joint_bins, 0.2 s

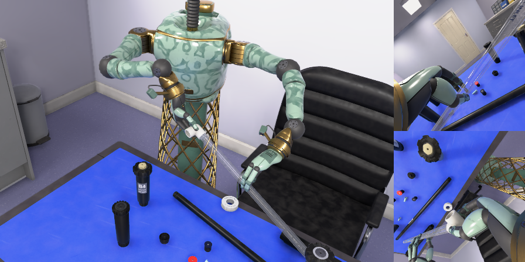R joints 86 12 107 86 85 72 26, 447 95 247, 52 78 -36, -41 -14 -90, 19, tips 13 23 104, 18 53 105, 4 56 105. L joints 106 45 35 56 19 -34 -81, 557 266 172, 24 -30 -92, -84 41 -35, 15, tips 13 -25 104, 18 -52 105, 3 -53 105. Torso joints 664. Camera 1330 227 848, -82 -12 -56, -18 98 6

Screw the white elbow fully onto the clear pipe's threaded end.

126 130 129 131 126 125 128 13 128 128 128 128 128 128 128 128 128 132 128 126 131 126 131 128 0 128 128 128 128 128 128 128 128 128 128
